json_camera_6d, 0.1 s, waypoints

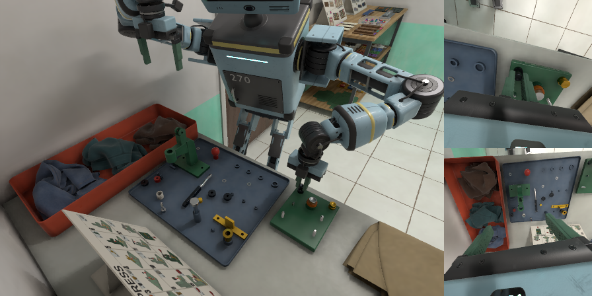R -174 -251 719, 5 77 64, 87 28 -40, 110. L 273 127 838, 5 76 65, 76 39 -52, 14. Base. Camera 701, -5 -77 -64
{"right": {"position": [-0.174, -0.251, 0.719], "rotation": [0.490, -0.576, 0.654, 0.870, 0.282, -0.404], "gripper": 0.110}, "left": {"position": [0.273, 0.127, 0.838], "rotation": [0.645, -0.518, 0.562, 0.763, 0.391, -0.515], "gripper": 0.014}, "base": [0.000, 0.000, 0.000]}

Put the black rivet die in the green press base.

{"right": {"position": [-0.174, -0.251, 0.719], "rotation": [0.490, -0.575, 0.655, 0.870, 0.282, -0.404], "gripper": 0.110}, "left": {"position": [0.273, 0.131, 0.842], "rotation": [0.645, -0.510, 0.569, 0.763, 0.390, -0.515], "gripper": 0.000}, "base": [0.000, 0.000, 0.000]}
